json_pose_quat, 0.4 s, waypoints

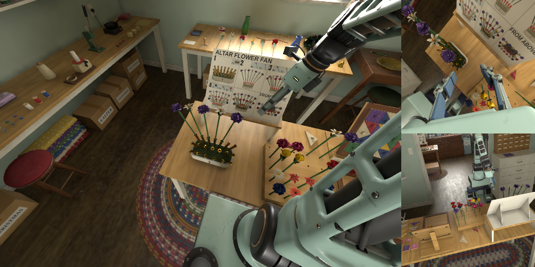R 448 42 388, 2 28 -96, 87 -48 -12, 71. Base. Camera -12 158 787, 54 18 -82, 32 -95 0
{"arm": {"position": [0.448, 0.042, 0.388], "rotation": [0.118, -0.857, -0.495, -0.081], "gripper": 0.071}, "base": [0.000, 0.000, 0.000]}

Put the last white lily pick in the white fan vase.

{"arm": {"position": [0.482, -0.096, 0.368], "rotation": [0.099, -0.853, -0.507, -0.076]}}
